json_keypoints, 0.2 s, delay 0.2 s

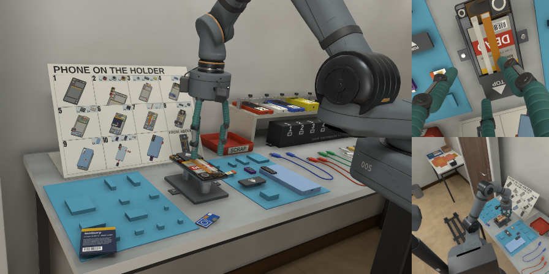R 348 -365 88, -1 0 -100, 77 64 0, 70. Base. Camera 647 439 390, -34 -89 -30, -94 32 10
{"arm": {"points": [348.8, -365.2, 207.7, 313.6, -393.7, 87.8, 382.3, -336.0, 87.5]}, "base": [0.0, 0.0, 0.000]}

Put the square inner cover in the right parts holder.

{"arm": {"points": [392.8, -379.3, 207.9, 350.0, -391.6, 87.8, 435.8, -365.1, 88.0]}, "base": [0.2, 0.0, 0.000]}
